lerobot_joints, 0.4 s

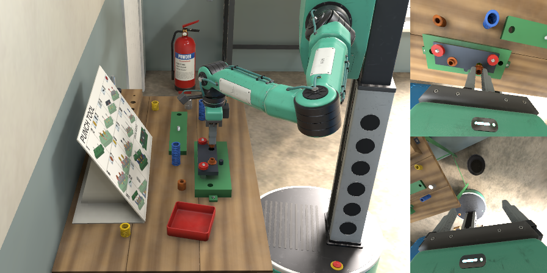R joints 113 54 -92 118 -71 98 -116, 477 -241 336, 0 0 -100, 0 -100 0, 110. L joints 41 85 -54 131 78 -82 56, 386 397 98, 1 0 -100, 16 -99 0, 15. Torso joints 652. Base. Camera 233 1751 962, 11 -84 -53, -99 -14 2
{"right_j1.pos": 112.5, "right_j2.pos": 54.5, "right_j3.pos": -92.0, "right_j4.pos": 117.8, "right_j5.pos": -70.7, "right_j6.pos": 98.1, "right_j7.pos": -115.5, "right_grip.pos": 100, "left_j1.pos": 40.7, "left_j2.pos": 84.6, "left_j3.pos": -54.3, "left_j4.pos": 131.2, "left_j5.pos": 77.6, "left_j6.pos": -82.3, "left_j7.pos": 55.5, "left_grip.pos": 13, "t1.pos": 651.7, "forward.pos": 0.0, "left.pos": 0.0, "turn_left.pos": 0.0}

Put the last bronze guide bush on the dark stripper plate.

{"right_j1.pos": 112.5, "right_j2.pos": 54.5, "right_j3.pos": -92.0, "right_j4.pos": 117.8, "right_j5.pos": -70.7, "right_j6.pos": 98.1, "right_j7.pos": -115.5, "right_grip.pos": 100, "left_j1.pos": 40.4, "left_j2.pos": 84.5, "left_j3.pos": -54.6, "left_j4.pos": 131.2, "left_j5.pos": 77.2, "left_j6.pos": -82.0, "left_j7.pos": 55.5, "left_grip.pos": 0, "t1.pos": 651.7, "forward.pos": 0.0, "left.pos": 0.1, "turn_left.pos": 0.0}
